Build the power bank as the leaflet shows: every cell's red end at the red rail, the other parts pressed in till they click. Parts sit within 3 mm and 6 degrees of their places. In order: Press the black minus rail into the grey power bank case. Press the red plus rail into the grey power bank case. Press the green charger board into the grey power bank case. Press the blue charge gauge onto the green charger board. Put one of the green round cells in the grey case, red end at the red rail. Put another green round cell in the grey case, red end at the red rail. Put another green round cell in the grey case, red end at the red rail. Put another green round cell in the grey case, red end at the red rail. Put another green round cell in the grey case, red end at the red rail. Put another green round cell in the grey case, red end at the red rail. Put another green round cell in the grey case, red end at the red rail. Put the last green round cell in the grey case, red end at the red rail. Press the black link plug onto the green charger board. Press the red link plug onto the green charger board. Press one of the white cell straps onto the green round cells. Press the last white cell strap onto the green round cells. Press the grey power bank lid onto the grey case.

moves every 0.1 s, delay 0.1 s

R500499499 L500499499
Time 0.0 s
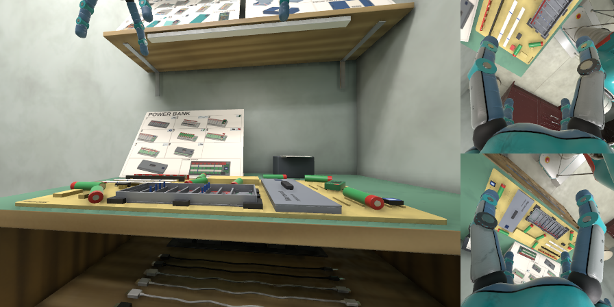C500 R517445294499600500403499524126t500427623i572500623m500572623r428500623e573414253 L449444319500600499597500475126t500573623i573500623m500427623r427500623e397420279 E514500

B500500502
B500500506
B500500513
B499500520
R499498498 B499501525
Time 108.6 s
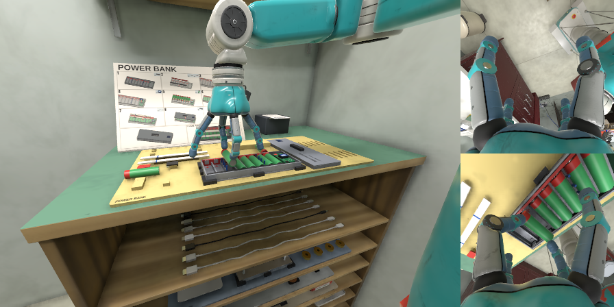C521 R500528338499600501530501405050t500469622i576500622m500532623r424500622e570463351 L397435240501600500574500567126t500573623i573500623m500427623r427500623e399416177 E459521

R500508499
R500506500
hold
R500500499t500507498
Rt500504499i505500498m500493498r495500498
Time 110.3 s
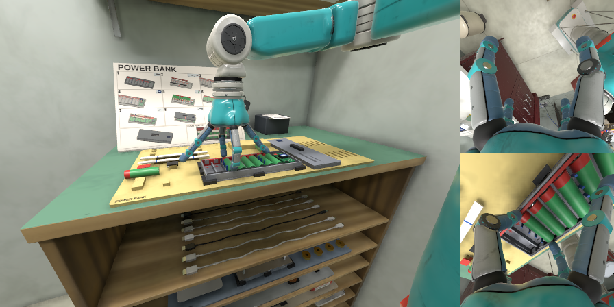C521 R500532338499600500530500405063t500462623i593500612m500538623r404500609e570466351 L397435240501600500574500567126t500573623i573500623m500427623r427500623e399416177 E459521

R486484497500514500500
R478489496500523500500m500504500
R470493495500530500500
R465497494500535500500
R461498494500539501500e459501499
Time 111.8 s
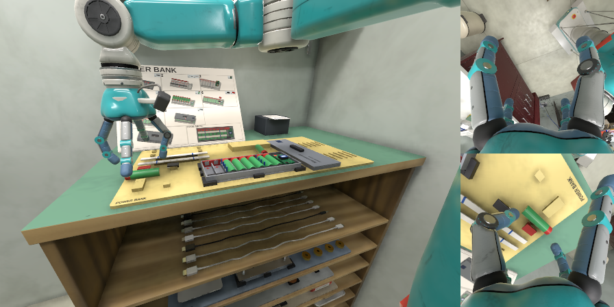C521 R455528330499600500405499469071t500458623i593500612m500542623r404500609e526468345 L397436240501600500574500567126t500573623i573500623m500427623r427500623e399416177 E459521

hold
hold
hold
R501503499501500499500
R501507498
R500509498
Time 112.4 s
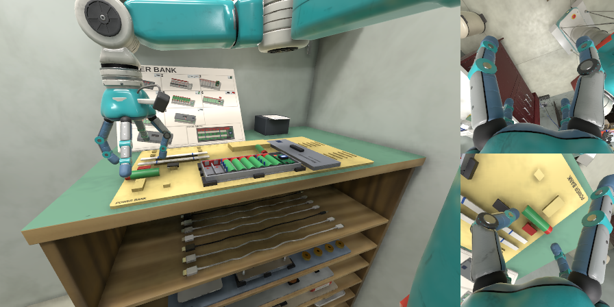C521 R455529330499600501405499469071t500458623i593500612m500542623r404500609e526468345 L397436240501600500574500567126t500573623i573500623m500427623r427500623e399416177 E459521

R500509499
R501507499
R501504499
R500502499
hold
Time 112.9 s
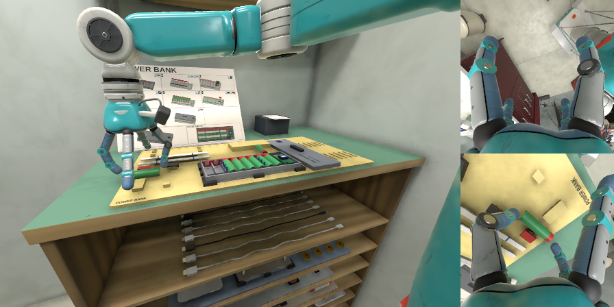C521 R455533330500600501405500469071t500458623i593500612m500542623r404500609e525471345 L397436240501600500574500567126t500573623i573500623m500427623r427500623e399416177 E459521

hold
Rt500504500m500496500
Rt500505500m500495500
Rt500505500m500495500
Rt500505500m500495500
Rt500505500m500495500
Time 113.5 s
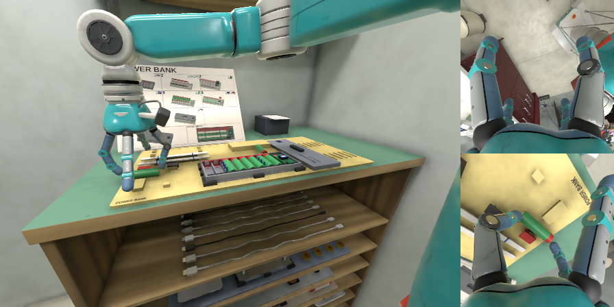C521 R455534330500600501405500469063t500462623i593500612m500538623r404500609e525471345 L397436240501600500574500567126t500573623i573500623m500427623r427500623e399416177 E459521

Rt500501500m500495500
Rt500503499m500496499
Rt500506498i502500498m500491498r501500501
Rt500507498i500500499r503500502
Rt500507499i499500501m500491498r504500503
R501499500t500506499i499500501m500492498r504500503
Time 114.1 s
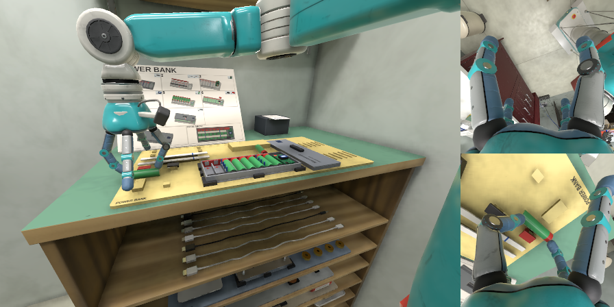C521 R455533330499600501405500469051t500468622i591500613m500532622r407500611e525471345 L397436240501600500574500567126t500573623i573500623m500427623r427500623e399416177 E459521

Rt500506499i499500501m500490498r505500504
Rt500507498i498500502m500489497r505500504
Rt500508498i497500502m500487497r506500504
Ri496500503r506500504
R502498500i496500502r506500504
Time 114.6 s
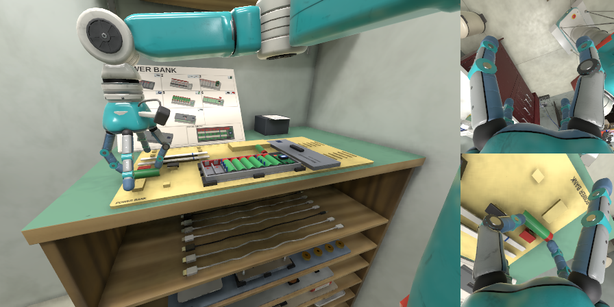C521 R455533330500600501405500469050t500468623i588500616m500532623r414500616e525471345 L397436240501600500574500567126t500573623i573500623m500427623r427500623e399416177 E459521

R503491500500502500500i496500503r506500503
R505483500500506500500
R512481501500514500500i496500502r504500502
R520485502500522500500i499500500m500488496r505500502
R527491503500530500500
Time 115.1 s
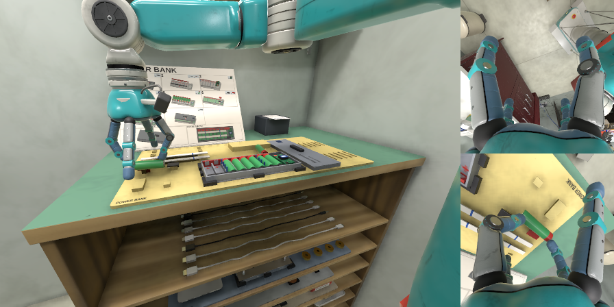C520 R459528331500600501401500484050t500468623i582500619m500531623r421500620e528468346 L397436240501600500574500567126t500573623i573500623m500427623r427500623e399416177 E459521

R531496504500535500500i498500501e528492508
R535498504500539500500i496500502
R537498504500542500500
R538499505500542500500
R537499505500542501500i497500501
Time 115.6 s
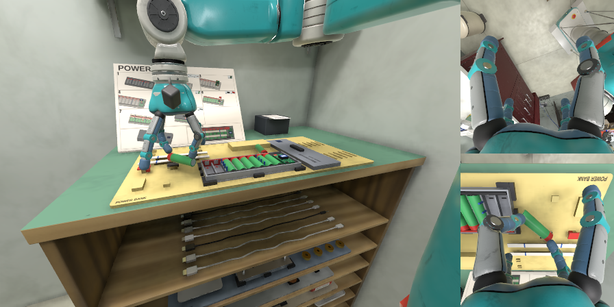C521 R477526333500600501415499552050t500468623i579500620m500531623r424500621e544464351 L397435240501600500574500567126t500573623i573500623m500427623r427500623e399416177 E459521

R534499504500539500500
R530498504500535500500i497500501e529492499
R525498503500529500500
R519498502500522500500
R511499501500512500500
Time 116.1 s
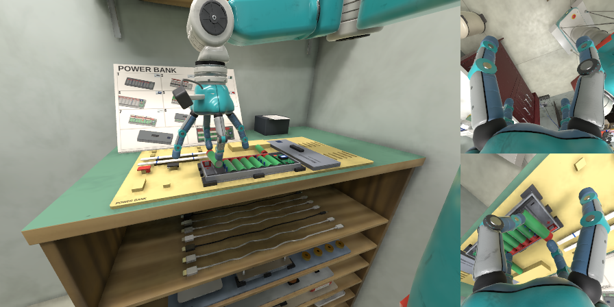C521 R493526336499600501464499593050t500468623i576500622m500531623r424500621e562461351 L397436240501600500574500567126t500573623i573500623m500427623r427500623e399416177 E459521

hold
hold
hold
R500503500
R500507500
R500510500
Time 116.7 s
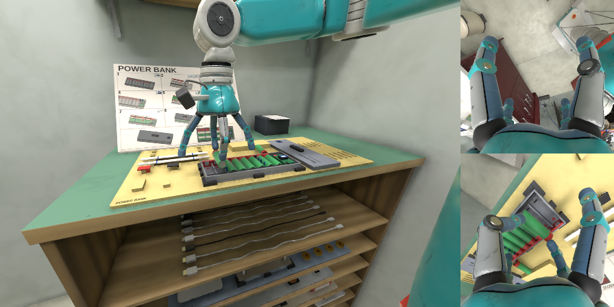C521 R495527336499600501470499595050t500468623i576500622m500531623r424500621e564461351 L397436240501600500574500567126t500573623i573500623m500427623r427500623e399416177 E459521

R501510500
R501508500500499500500
R501505499
R500502499
R500500499
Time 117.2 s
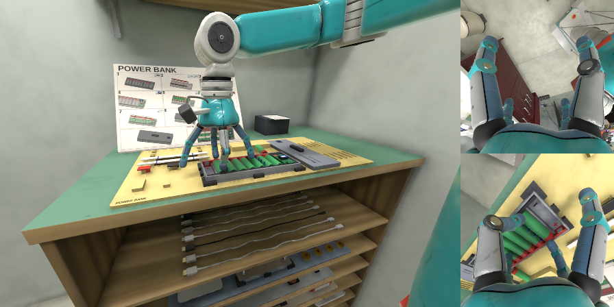C521 R495532336500600501469499595050t500468623i576500622m500531623r424500621e564464352 L397436240501600500574500567126t500573623i573500623m500427623r427500623e399416177 E459521

Rt500505498i505500498m500492497r495500498
Rt500499500i514500492m500499499r489500494
Rt500496500i516500490m500505500r485500491
Rt500495501i514500491m500506501
Ri510500492m500506501r490500493
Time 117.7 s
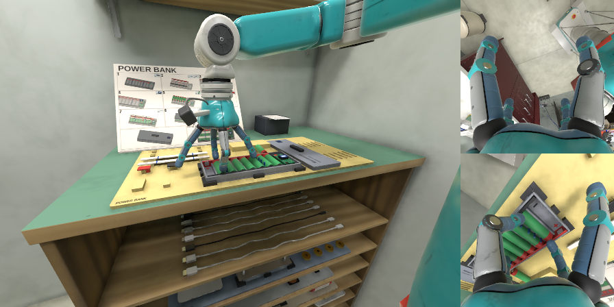C521 R495533336499600501469499595051t500467623i586500616m500531622r416500617e564464352 L397436240501600500574500567126t500573623i573500623m500427623r427500623e399416177 E459521

Rt500498500m500503500r493500495
Rr495500496
Ri503500497r497500497
Ri503500497
Rr499500499
